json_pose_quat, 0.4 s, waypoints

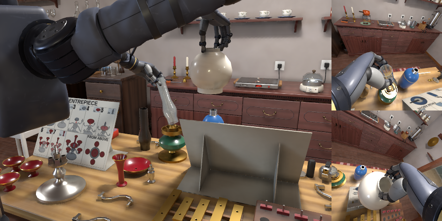R 560 -258 509, 3 6 -100, 97 -22 1, 49, tips 15 12 124, 21 76 125, 4 77 125, -12 69 121, -28 73 109. L 630 23 352, 25 -66 -71, -94 -35 0, 34, tips 15 -23 124, 21 -71 125, 4 -73 125, -12 -66 122, -28 -68 110. Base. Camera -260 -712 571, 75 60 -29, 62 -78 -2
{"right": {"position": [0.560, -0.258, 0.509], "rotation": [0.015, -0.782, -0.623, -0.029], "gripper": 0.049, "thumb": [0.015, 0.012, 0.124], "index": [0.021, 0.076, 0.125], "middle": [0.004, 0.077, 0.125], "ring": [-0.012, 0.069, 0.121], "little": [-0.028, 0.073, 0.109]}, "left": {"position": [0.630, 0.023, 0.352], "rotation": [0.215, 0.760, -0.528, 0.313], "gripper": 0.034, "thumb": [0.015, -0.023, 0.124], "index": [0.021, -0.071, 0.125], "middle": [0.004, -0.073, 0.125], "ring": [-0.012, -0.066, 0.122], "little": [-0.028, -0.068, 0.110]}, "base": [0.000, 0.000, 0.000]}

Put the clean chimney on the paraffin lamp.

{"right": {"position": [0.560, -0.258, 0.510], "rotation": [0.015, -0.784, -0.619, -0.034], "gripper": 0.035, "thumb": [0.017, 0.040, 0.119], "index": [0.020, 0.060, 0.122], "middle": [0.005, 0.066, 0.122], "ring": [-0.012, 0.068, 0.121], "little": [-0.028, 0.072, 0.109]}, "left": {"position": [0.629, 0.019, 0.344], "rotation": [0.206, 0.762, -0.531, 0.308], "gripper": 0.019, "thumb": [0.017, -0.033, 0.122], "index": [0.020, -0.065, 0.124], "middle": [0.004, -0.067, 0.124], "little": [-0.028, -0.069, 0.110]}}
